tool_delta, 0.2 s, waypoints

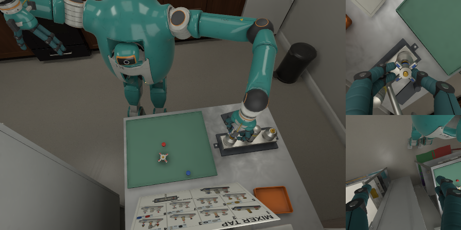R -484 488 572, 0 100 0, 99 0 -13, 126, tips 0 -75 146, 12 74 147, -12 74 147. L 251 742 346, 0 100 0, -80 0 61, 28, tips 0 22 145, 12 -22 146, -12 -23 146. Base. Camera 877, -1 86 50, 100 1 0

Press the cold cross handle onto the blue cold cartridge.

R500500500 L500500505499501500485t500486495i500511497m500511497 B500500500
